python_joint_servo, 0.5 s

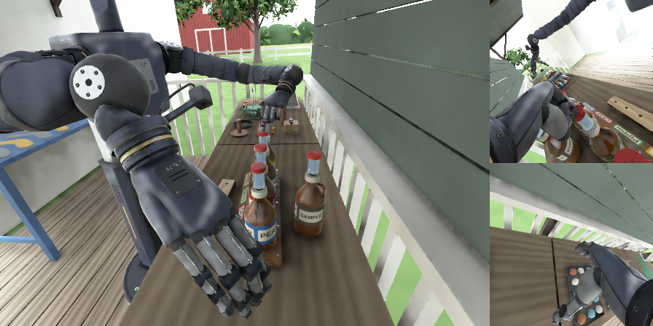R joints 91 65 -90 85 66 -62 44, 629 -441 347, 0 0 -100, 95 -30 0, 96, tips 15 -26 115, 21 120 115, 4 120 116, -13 121 113, -28 116 93. L joints 67 42 -67 83 126 -73 -68, 511 102 311, -14 -33 -94, 14 93 -34, 0, tips 21 -44 80, 17 -49 125, 6 -43 74, -10 -40 66, -22 -39 60. Torso joints 783. Base. Camera 753 -597 583, -37 80 -48, 92 39 -6
right.servo_j([1.588, 1.130, -1.571, 1.492, 1.145, -1.090, 0.773])
right.gripper.move(0.096)
right.move_thumb(0.015, -0.026, 0.115)
right.move_index(0.021, 0.120, 0.115)
right.move_middle(0.004, 0.120, 0.116)
right.move_ring(-0.013, 0.121, 0.113)
right.move_little(-0.028, 0.116, 0.093)
left.servo_j([1.165, 0.727, -1.176, 1.441, 2.202, -1.276, -1.181])
left.gripper.move(0.000)
left.move_thumb(0.021, -0.044, 0.080)
left.move_index(0.017, -0.049, 0.125)
left.move_middle(0.006, -0.043, 0.074)
left.move_ring(-0.010, -0.040, 0.066)
left.move_little(-0.022, -0.039, 0.060)
torso.move(0.783)
base.move(0.000, 0.000, 0.000)

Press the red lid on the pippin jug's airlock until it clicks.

right.servo_j([1.589, 1.130, -1.570, 1.493, 1.145, -1.092, 0.773])
right.move_little(-0.028, 0.117, 0.093)
left.servo_j([1.176, 0.729, -1.174, 1.456, 2.191, -1.281, -1.153])
left.move_index(0.017, -0.046, 0.124)
left.move_little(-0.022, -0.038, 0.060)
